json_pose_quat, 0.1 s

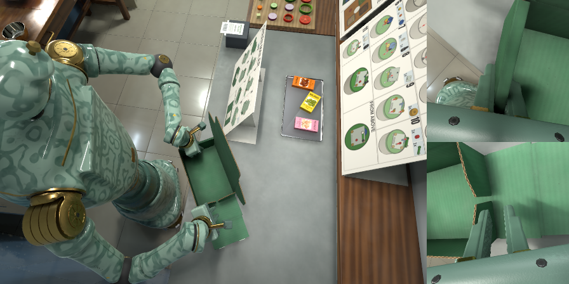R 418 -269 89, 32 33 -89, 22 -94 -27, 17. L 407 16 31, 34 6 -94, 16 -99 0, 9. Base. Camera 438 -349 975, 3 37 -93, 98 -19 -4
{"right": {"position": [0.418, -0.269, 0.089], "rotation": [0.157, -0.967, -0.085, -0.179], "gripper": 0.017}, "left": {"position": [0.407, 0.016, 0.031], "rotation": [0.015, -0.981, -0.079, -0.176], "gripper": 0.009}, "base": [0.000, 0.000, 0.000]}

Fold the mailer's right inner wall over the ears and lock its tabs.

{"right": {"position": [0.431, -0.292, 0.086], "rotation": [0.214, -0.966, -0.082, -0.119], "gripper": 0.013}, "left": {"position": [0.408, 0.017, 0.027], "rotation": [0.014, -0.982, -0.080, -0.171], "gripper": 0.000}}
